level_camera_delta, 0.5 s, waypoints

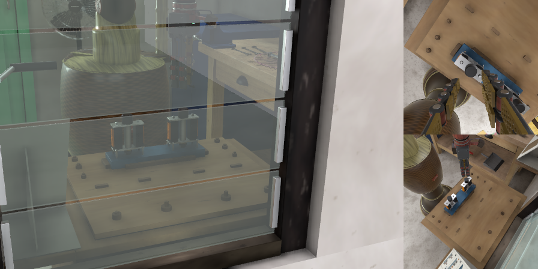R -41 358 1425, 0 100 -1, -44 -1 -90, 38. Base. Camera 596, 1 34 94, 100 -2 0

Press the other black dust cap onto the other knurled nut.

R500477499501500500500 B500500500
